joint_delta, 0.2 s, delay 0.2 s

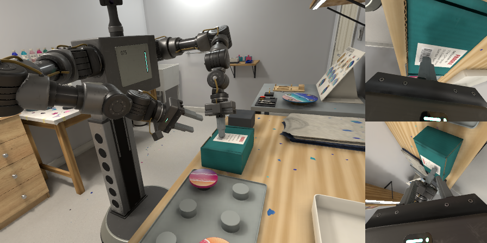R joints 93 62 -116 132 -6 -23 -158, 510 -177 176, 58 66 -47, -62 -2 -79, 50. L joints 97 4 -111 88 -47 -1 -94, 563 -61 93, 18 -37 -91, 98 4 18, 0. Torso joints 724. Base. Camera 816 -762 449, -48 80 -37, 87 49 -8

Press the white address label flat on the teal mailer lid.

R501500500502499498500500 L528510516515480527509540 B500500500
